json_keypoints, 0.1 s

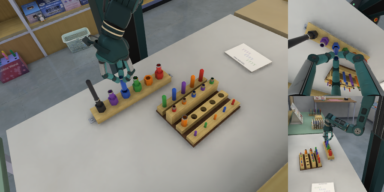R 318 -250 120, 0 0 -100, 6 100 0, 11, tips 0 -13 152, 12 7 152, -13 7 152. Camera 746 -411 546, -56 31 -77, 59 80 -11
{"arm": {"points": [317.5, -249.8, 240.0, 316.9, -265.1, 120.0, 318.8, -234.2, 120.1], "thumb": [0.0, -12.5, 151.7], "index": [12.1, 7.0, 151.8], "middle": [-12.7, 7.3, 151.6]}}

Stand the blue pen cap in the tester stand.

{"arm": {"points": [319.0, -249.7, 238.8, 318.2, -259.9, 118.8, 319.4, -239.9, 118.8], "thumb": [0.0, -2.5, 146.7], "index": [-0.6, 0.2, 145.0], "middle": [0.0, 0.5, 144.8]}}
